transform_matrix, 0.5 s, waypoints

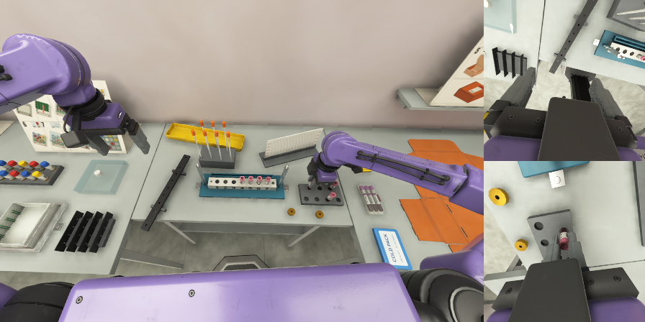R 406 -281 62, 0 0 -100, 100 -7 0, 17. L 415 283 291, 0 0 -100, 0 -100 0, 94. Base. Head -3 56. Camera 121 -3 647, 56 -3 -83, -5 -100 0
right matrix: 0.075 0.997 -0.002 0.406 0.997 -0.075 0.001 -0.281 0.001 -0.002 -1.000 0.062; gripper: 0.017
left matrix: 1.000 0.001 0.000 0.415 0.001 -1.000 0.000 0.283 0.000 0.000 -1.000 0.291; gripper: 0.094
base: 0.000 0.000 0.000
head: -0.048 0.979

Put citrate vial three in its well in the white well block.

right matrix: 0.075 0.997 -0.001 0.404 0.997 -0.075 0.002 -0.275 0.001 -0.001 -1.000 0.091; gripper: 0.012
left matrix: 1.000 0.001 0.000 0.415 0.001 -1.000 0.000 0.284 0.000 0.000 -1.000 0.291
head: -0.047 0.978
